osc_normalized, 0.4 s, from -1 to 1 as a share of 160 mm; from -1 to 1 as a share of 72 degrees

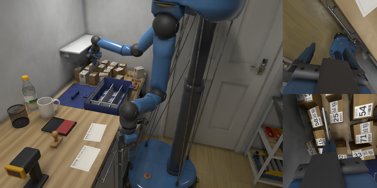R 667 -293 960, 23 -24 -94, -97 -1 -23, 3. L 160 510 940, 0 0 -100, 56 -83 0, 94. Base. Camera 11 1117 1639, 14 -83 -53, -98 -21 6

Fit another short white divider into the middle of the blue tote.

[-0.248, 0.295, 0.201, -0.018, 0.053, 0.191, 1.00, 0.000, 0.000, 0.000, 0.000, 0.000, 0.000, -1.00, 0.000, 0.000, 0.000]
